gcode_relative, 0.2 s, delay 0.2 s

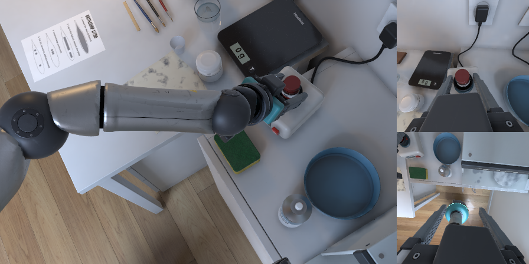R 460 -53 1106, 0 0 -100, 0 -100 0, 80. L 680 249 915, 69 16 -71, 22 -97 -1, 50. Camera 437 20 1602, 6 34 -94, 86 -50 -12

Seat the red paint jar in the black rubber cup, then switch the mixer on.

T1 G91 G1 X0.0 Y-0.1 Z0.0
T2 G91 G1 X-30.4 Y-21.1 Z-4.6 A-0.1 B0.3 C0.4 S9.5
